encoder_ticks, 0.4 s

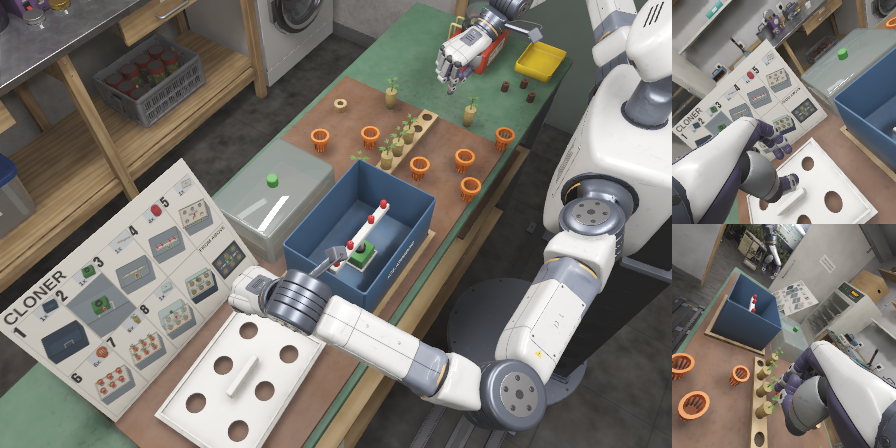R joints 119 66 -102 133 102 -41 9, 417 -106 218, 13 22 -97, 48 84 26, 0, tips 21 44 80, 18 48 125, 6 44 75, -10 40 66, -23 38 59. L joints 69 81 -47 80 96 -74 -18, 538 549 200, 4 -4 -100, -96 26 -5, 28, tips 15 -25 124, 24 -68 125, 6 -68 125, -10 -40 67, -22 -39 60. Torso joints 645. Base. Camera 252 856 1022, 25 -51 -82, -90 -43 -1
3401,2803,888,3560,3203,1578,2145,0,21,44,80,18,48,125,6,44,75,-10,40,66,-23,38,59,2832,2972,1517,2958,3144,1205,1844,28,15,-25,124,24,-68,125,6,-68,125,-10,-40,67,-22,-39,60,645,0,0,2048

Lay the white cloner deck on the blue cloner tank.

3402,2803,889,3561,3204,1577,2145,0,22,44,80,17,48,124,6,43,75,-10,40,67,-23,38,59,2836,2911,1502,2764,3077,1226,1773,28,15,-25,124,24,-68,125,7,-68,126,-10,-40,67,-21,-39,60,644,0,0,2048
